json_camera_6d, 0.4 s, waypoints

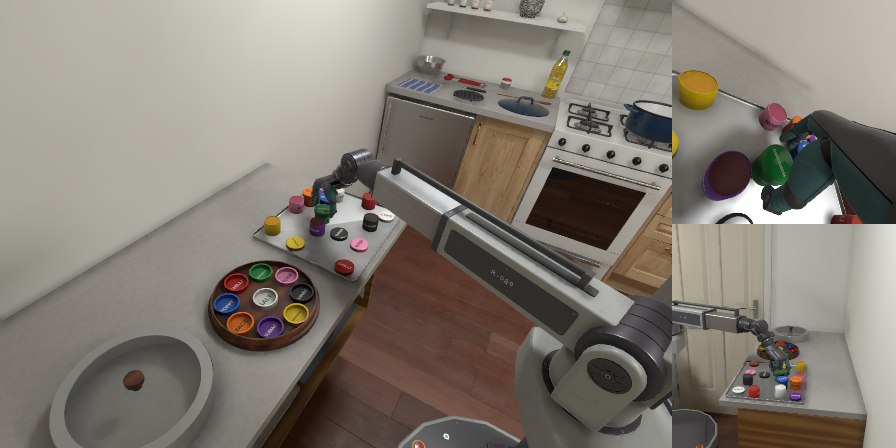R -40 -52 1149, -9 80 60, -60 -52 61, 65, tips 15 7 122, 24 87 123, 6 87 123, -8 29 72, -18 31 64. Camera 1565, 9 -80 -60
{"arm": {"position": [-0.040, -0.052, 1.149], "rotation": [-0.795, 0.306, -0.524, -0.600, -0.519, 0.608], "gripper": 0.065, "thumb": [0.015, 0.007, 0.122], "index": [0.024, 0.087, 0.123], "middle": [0.006, 0.087, 0.123], "ring": [-0.008, 0.029, 0.072], "little": [-0.018, 0.031, 0.064]}}

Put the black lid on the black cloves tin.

{"arm": {"position": [-0.017, -0.054, 1.114], "rotation": [-0.868, 0.232, -0.439, -0.488, -0.556, 0.672], "gripper": 0.064, "thumb": [0.015, 0.007, 0.122], "index": [0.024, 0.087, 0.123], "middle": [0.006, 0.087, 0.123], "ring": [-0.009, 0.030, 0.076], "little": [-0.018, 0.032, 0.069]}}
